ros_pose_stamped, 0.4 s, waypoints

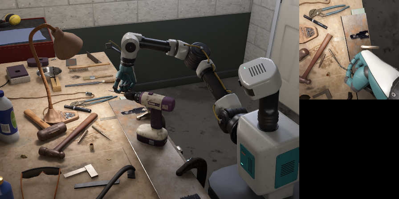R 442 -510 1108, 58 40 -71, -48 -53 -69, 0, tips 18 37 106, 20 52 108, 6 45 62, -10 42 56, -22 41 51. Camera 765 757 1800, -31 -82 -48, -94 35 1
pose: {position: {x: 0.4416, y: -0.5100, z: 1.1079}, orientation: {x: -0.852, y: 0.360, z: -0.201, w: 0.322}}
gripper: {position: 0.0000}
thumb: {thumb_x: 0.0181, thumb_y: 0.0371, thumb_z: 0.1063}
index: {index_x: 0.0196, index_y: 0.0518, index_z: 0.1076}
middle: {middle_x: 0.0063, middle_y: 0.0447, middle_z: 0.0625}
ring: {ring_x: -0.0103, ring_y: 0.0420, ring_z: 0.0562}
little: {little_x: -0.0219, little_y: 0.0414, little_z: 0.0507}

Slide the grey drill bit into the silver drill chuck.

pose: {position: {x: 0.4364, y: -0.5035, z: 1.1090}, orientation: {x: -0.852, y: 0.360, z: -0.202, w: 0.322}}
thumb: {thumb_x: 0.0186, thumb_y: 0.0415, thumb_z: 0.1042}
index: {index_x: 0.0202, index_y: 0.0479, index_z: 0.1054}
middle: {middle_x: 0.0063, middle_y: 0.0447, middle_z: 0.0624}
ring: {ring_x: -0.0105, ring_y: 0.0422, ring_z: 0.0560}
little: {little_x: -0.0215, little_y: 0.0414, little_z: 0.0506}
